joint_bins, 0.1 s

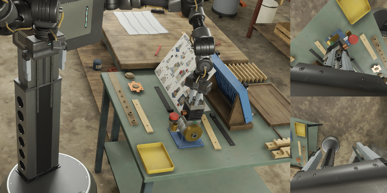R joints -28 147 45 97 -83 47 136, 477 -352 1391, 0 0 -100, 0 -100 0, 110. L joints 103 37 -125 82 -64 13 58, 581 370 1047, 0 0 -100, -98 -21 0, 21. Torso joints 887. Base. Camera 1392 -956 2086, -52 63 -57, 69 71 15

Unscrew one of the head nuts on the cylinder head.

128 128 128 128 128 128 128 255 129 127 125 129 130 129 85 48 128 128 128 128
